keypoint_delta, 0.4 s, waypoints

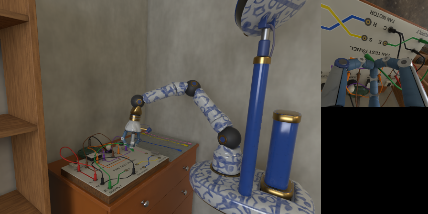R -147 401 950, -13 98 -16, -72 -20 -66, 3, tips 0 -10 129, 9 3 132, -9 3 132. Base. Camera 1439, 1 18 98, 100 -4 0

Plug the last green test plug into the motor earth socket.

R530506493448480453458472460t500500500i491497495m509498494 B500500500
